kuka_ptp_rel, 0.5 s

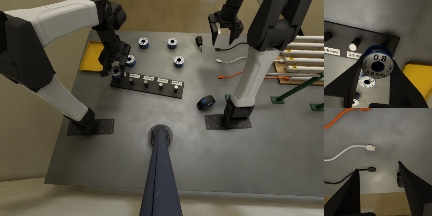R joints 1 27 73 83 90 -2, 397 -297 114, -5 0 -100, -5 100 1, 75. L joints 27 5 107 69 89 14, 276 178 91, -1 -1 -100, 22 97 -1, 53. Camera -104 -2 619, 36 -2 -93, -4 -100 0

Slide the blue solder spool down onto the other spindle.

L: PTP_REL {A1 14.89, A2 6.42, A3 -8.69, A4 2.43, A5 -0.65, A6 23.27}
L: GRIP(51.8)
